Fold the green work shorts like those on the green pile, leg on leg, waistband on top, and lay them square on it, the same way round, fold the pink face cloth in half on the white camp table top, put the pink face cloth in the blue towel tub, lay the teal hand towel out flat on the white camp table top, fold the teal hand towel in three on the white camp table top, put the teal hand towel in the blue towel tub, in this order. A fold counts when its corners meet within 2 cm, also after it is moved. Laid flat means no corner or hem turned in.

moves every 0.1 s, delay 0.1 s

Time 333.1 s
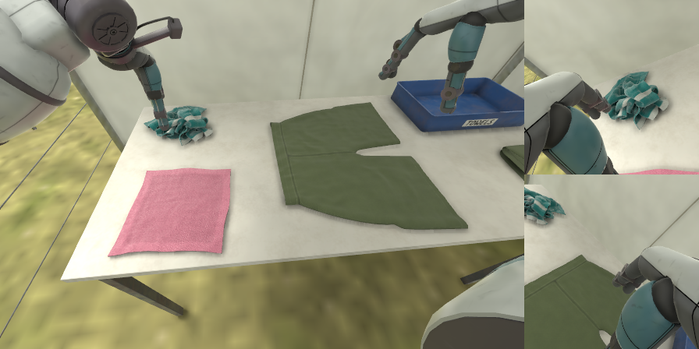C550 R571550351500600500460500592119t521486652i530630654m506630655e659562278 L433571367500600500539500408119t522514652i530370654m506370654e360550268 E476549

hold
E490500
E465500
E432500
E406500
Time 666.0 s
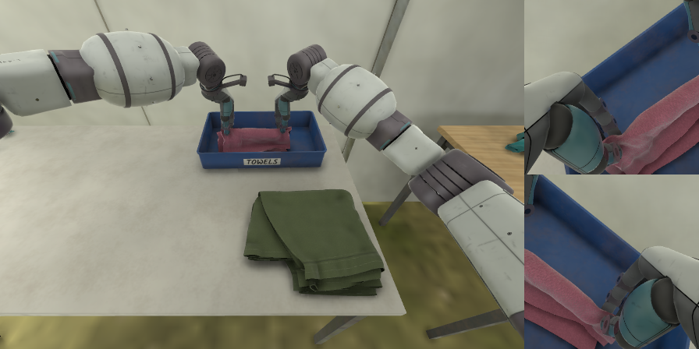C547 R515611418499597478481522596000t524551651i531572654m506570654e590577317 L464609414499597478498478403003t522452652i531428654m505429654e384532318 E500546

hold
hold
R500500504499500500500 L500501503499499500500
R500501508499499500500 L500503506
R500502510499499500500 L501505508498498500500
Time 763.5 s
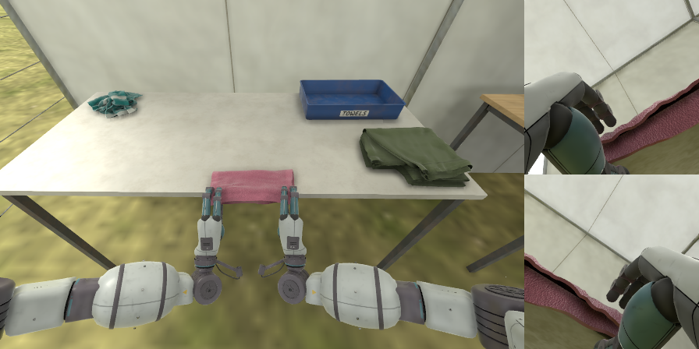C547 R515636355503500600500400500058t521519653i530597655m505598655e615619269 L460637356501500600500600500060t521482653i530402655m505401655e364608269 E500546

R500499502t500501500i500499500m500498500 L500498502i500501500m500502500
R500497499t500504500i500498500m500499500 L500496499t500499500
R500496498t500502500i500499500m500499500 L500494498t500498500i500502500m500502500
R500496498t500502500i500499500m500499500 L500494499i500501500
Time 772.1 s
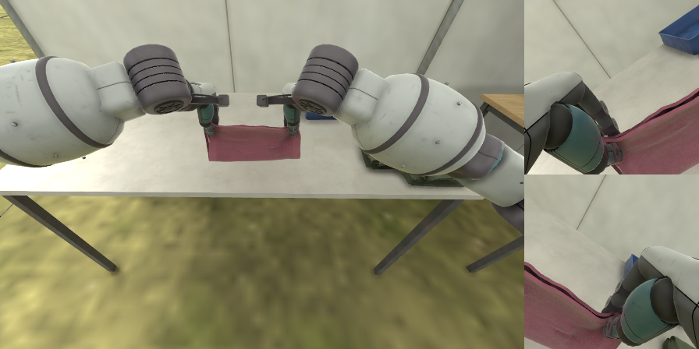C547 R515581377500598520501480598000t516547654i528566656m505566655e618571303 L461581378500598520498520402000t522454653i530433654m506434653e354551294 E500546

R501491509489500500500 L499491509489500500500
R501492509491500500500 L498493508490500500500
R501495507493501500500 L498495507492500501500
R501498504496501500500 L499498504
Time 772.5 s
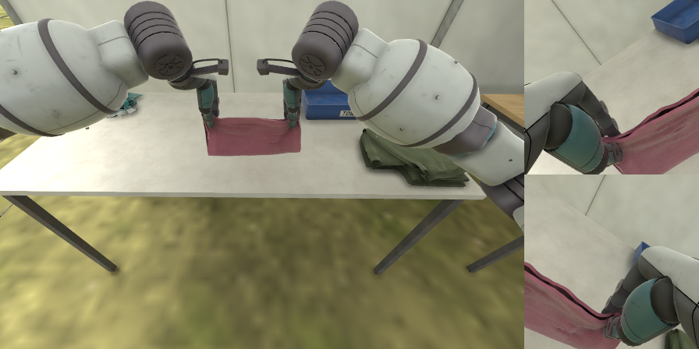C547 R515577379500600504501496600000t516547654i528566656m505566655e613567308 L461576380501600504498504400000t522454653i530433654m507435653e359547298 E500546

hold
R501501500500500500500 L499502500500499500500
hold
hold
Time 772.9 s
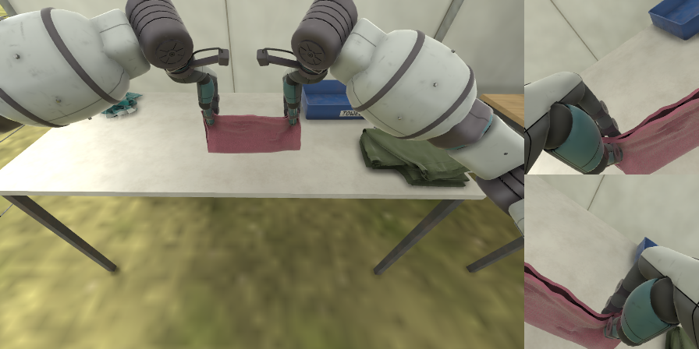C547 R515576380500600500501500600000t516547654i528566656m505566655e612566309 L461576381500600500498500400000t522454653i530433654m507435653e360546300 E500546

hold
hold
hold
hold
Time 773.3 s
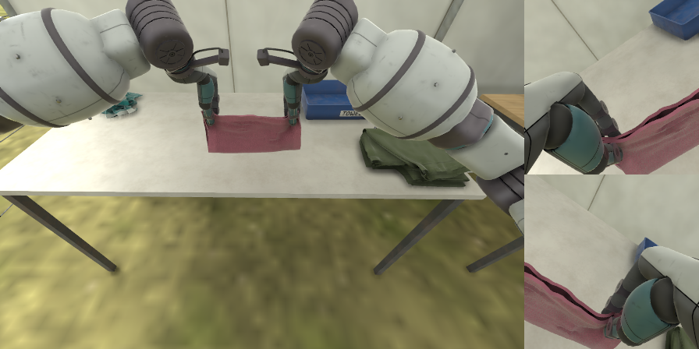C547 R515576380499600500501500600000t516547654i528566656m505566655e612566309 L461576381500600500498500400000t522454653i530433654m507435653e360546300 E500546

hold
hold
hold
hold
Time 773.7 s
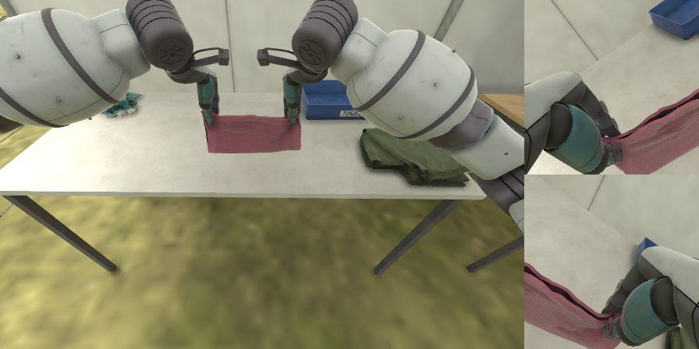C547 R515576380499600500501500600000t516547654i528566656m505566655e612566309 L461576381500600500498500400000t522454653i530433654m507435653e360546300 E500546

hold
hold
R500502501
L500502501
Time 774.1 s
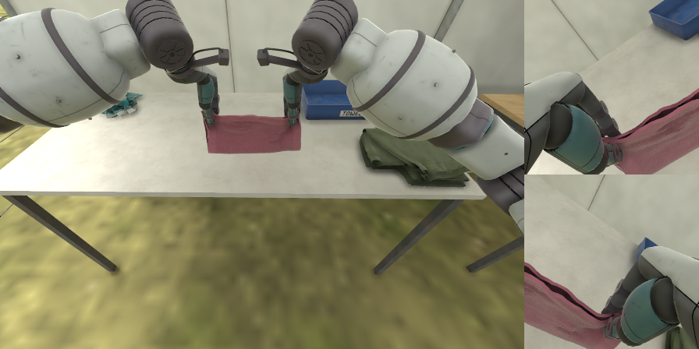C547 R515576380499600500501500600000t516547654i528566656m505566655e612566309 L461576381500600500498500400000t522454653i530433654m507435653e360546300 E500546

R499502502500501499500 L500503501
hold
R499501501 L500502500
R500501500
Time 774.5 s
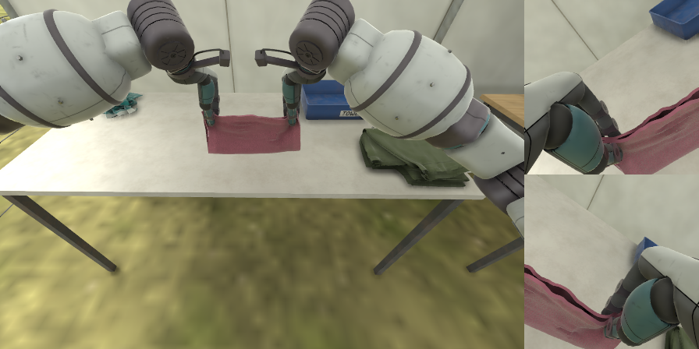C547 R514576381500600500502500600000t516547654i528566656m505566655e611566310 L461576381500600500498500400000t522454653i530433654m507435653e360546300 E500546

hold
hold
hold
hold
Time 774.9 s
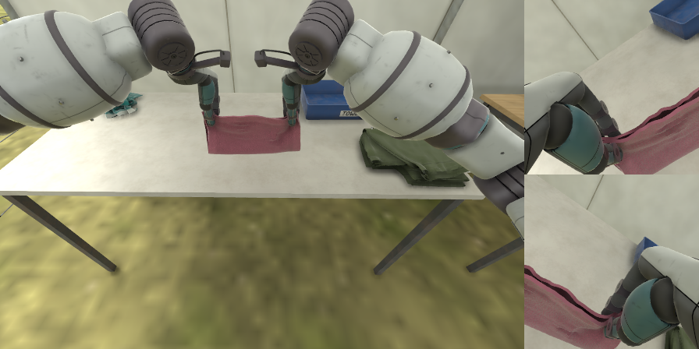C547 R514576381500600500502500600000t516547654i528566656m505566655e611566310 L461576381500600500499500400000t522454653i530433654m507435653e360546300 E500546

hold
B501498500
B503495500
B506492500
L501501501500500501500 B508489500
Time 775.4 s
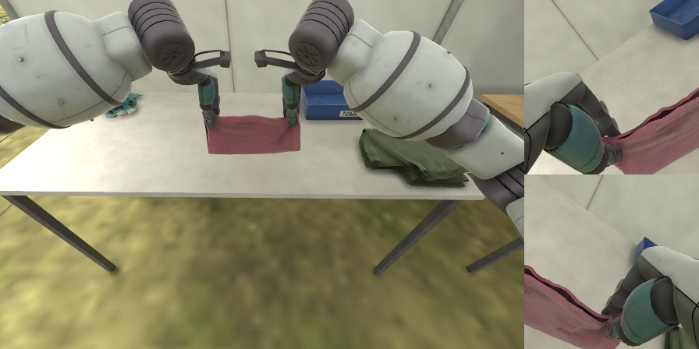C546 R515576381501600500502500600000t516547654i528566656m505566655e612566310 L461576381500600500499500400000t522454653i530433654m507435653e361546300 E500546

B510487500
B512484500
B514481500
B516478500
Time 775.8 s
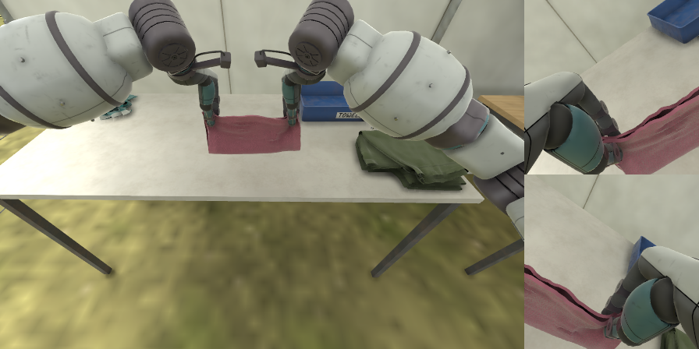C547 R514576381500600500502500600000t516547654i528566656m505566655e612566310 L461576381500600500499500400000t522454653i530433654m507435653e361546300 E500546

B518476500
B520473500
B521471500
B523469500
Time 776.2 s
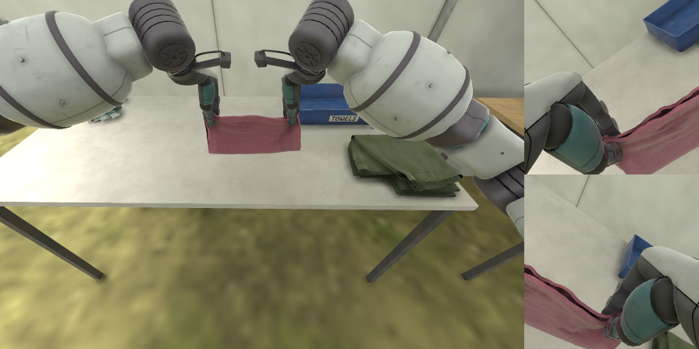C547 R514576381500600500502500600000t516547654i528566656m505566655e611566310 L461576381500600500499500400000t522454653i530433654m507435653e361546300 E500546

B524467500
B525466500
B526464499
B527463499
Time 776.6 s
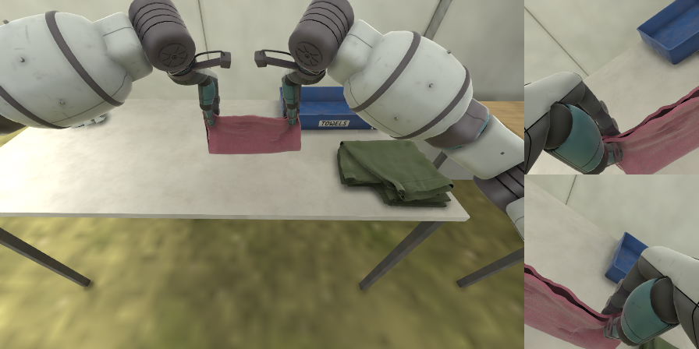C547 R514576381500600500502500600000t516547654i528566656m505566655e611566310 L461576381500600500499500400000t522454653i530433654m507435653e360546300 E500546

B528462500
B529461500
B530460500
B530460500
